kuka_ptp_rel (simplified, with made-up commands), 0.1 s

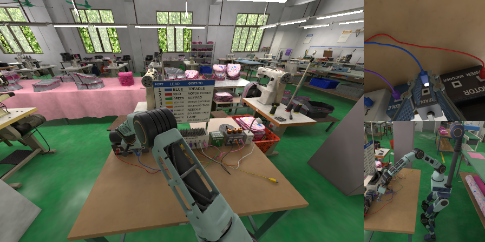R joints -34 51 4 74 -22 40 50, 617 363 101, 34 1 -94, -3 100 0, 17. Torso joints 365. Base. Head -6 32. Camera 9 126 722, 84 -9 -53, -10 -99 0

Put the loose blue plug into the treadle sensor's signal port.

PTP_REL {A1 0.24, A2 0.97, A3 0.05, A4 -1.08, A5 0.05, A6 0.06, A7 -0.33}
GRIP(0.1)
